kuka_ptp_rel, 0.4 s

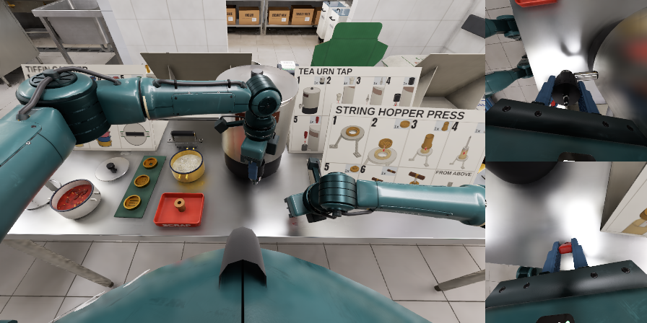R joints 60 51 -92 124 -141 69 67, 395 -152 47, 37 11 -92, 26 -97 -1, 21. L joints 88 7 -96 82 89 -83 -35, 456 -35 148, 0 0 -100, 94 -34 0, 41. Torso joints 413. Base. Head 0 48. Camera 108 0 559, 67 0 -74, 0 -100 0

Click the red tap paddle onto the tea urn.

R: PTP_REL {A1 8.22, A2 3.58, A3 4.63, A4 7.38, A5 10.75, A6 7.63, A7 -0.18}
R: GRIP(9.6)
L: PTP_REL {A1 0.12, A2 0.05, A3 -0.44, A4 -0.03, A5 0.51, A6 0.50, A7 -20.53}
L: GRIP(56.3)
SET_torso({t1 1.4})
